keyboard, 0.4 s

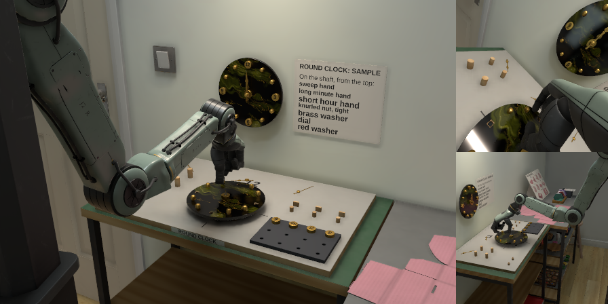R -24 595 1261, 0 100 0, 25 0 97, 14, tips 22 33 129, 23 80 131, 8 52 89, -13 49 79. Base. Camera 1517, -1 38 93, 100 2 0

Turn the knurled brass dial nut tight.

> d1 s15 e16
